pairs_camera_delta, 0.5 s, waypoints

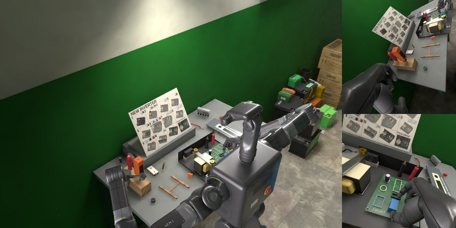R 343 238 1932, -28 87 40, -56 -49 67, 22, tips 16 21 124, 15 72 125, 7 44 73, -10 39 62, -21 39 58. L -196 339 1436, 1 82 58, -1 58 -82, 27, tips 16 -18 107, 16 -76 107, 6 -43 74, -10 -40 66, -21 -39 60. Base. Camera 1375, -1 -82 -57

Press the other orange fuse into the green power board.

R: position x=-80 y=-58 z=+12 rotation rx=+4.5 ry=+3.6 rz=-6.4 grip=-1 thumb thumb_x=+0 thumb_y=+0 thumb_z=+0 index index_x=+0 index_y=+0 index_z=+0 middle middle_x=-1 middle_y=+0 middle_z=+1 ring ring_x=+0 ring_y=+1 ring_z=+3 little little_x=+0 little_y=+0 little_z=+2 | L: position x=+0 y=+1 z=+0 index index_x=+1 index_y=-1 index_z=+0 middle middle_x=+0 middle_y=+0 middle_z=-1 ring ring_x=+0 ring_y=+0 ring_z=+0 little little_x=+0 little_y=+0 little_z=+0 | base forward=+0 left=+0 turn_left=+0.0
